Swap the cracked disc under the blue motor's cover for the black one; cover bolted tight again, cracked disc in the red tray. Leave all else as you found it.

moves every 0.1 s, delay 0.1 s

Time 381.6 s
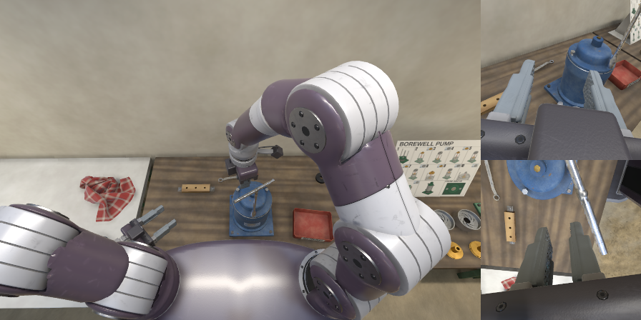C557 R501663332501600500525500403022e526551295 L444684315569517571572500430056e400606274

R501513499500511501500
R503505498
hold
hold
hold
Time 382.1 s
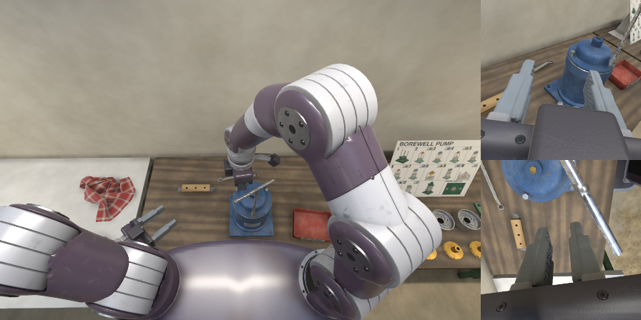C557 R501666332500600500515500401022e524553297 L444684315569517571572500430056e399606274

hold
R501499500
R501500500
R501500500
hold
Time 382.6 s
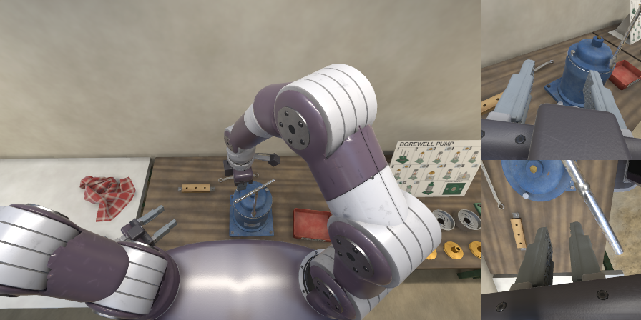C557 R501666332500600500516500401022e524553297 L444684315569517571572500430056e400606274

hold
R499502486500508500478
R500504472500515500500
R512503460500518500500
R528501457500519500500
R544500470500519500500
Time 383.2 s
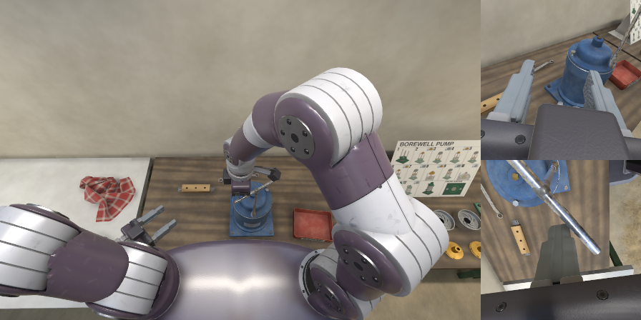C557 R504668320500600500495500400000e527550290 L444684315569517570571500430056e400606273

R554500489499519500500
R550499517499519500500
R538499538499518499500
R515500551500518499500
R491500553500518499500
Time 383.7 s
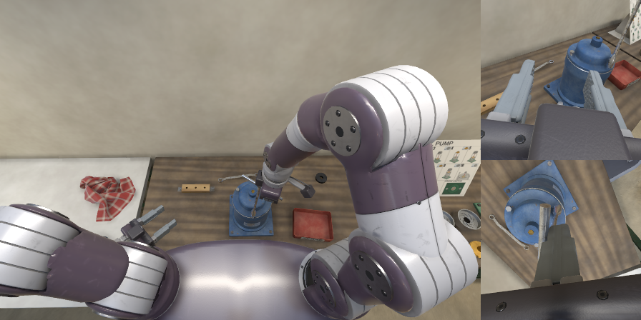C557 R524668325499600500462499407000e536550296 L444684315569517571572500430056e399606274

R468499541500519499500
R453499522501519499500
R449499495501518500500
R456499471501518501500
R476499453501518501500
